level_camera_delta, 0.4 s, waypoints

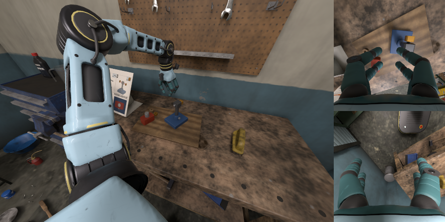R 423 199 -219, 0 100 0, -63 0 78, 112, tips 19 -66 131, 19 66 131, -19 66 131, -19 -66 131. L 12 303 568, 11 99 12, 72 0 -69, 29, tips 19 22 131, 19 -23 131, -19 -23 131, -19 22 131. Base. Head 51 38. Camera 515, 0 62 79, 100 0 0

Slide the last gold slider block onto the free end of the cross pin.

R500500500 L468500508483418508501t500499500i500500500m500500500r500500500 B500500500
